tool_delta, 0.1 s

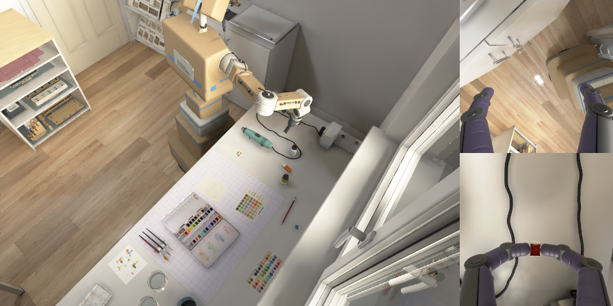R 374 1343 1061, -3 96 26, 63 -19 76, 13, tips 0 -16 130, 0 13 131. L -31 1214 1852, 0 100 0, 31 0 -95, 126, tips 0 75 146, 0 -74 147. Base. Camera 1406, 2 84 55, 100 -2 0

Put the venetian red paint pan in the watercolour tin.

R486458493509501483497t500501499i500498499 L500500500500500500500
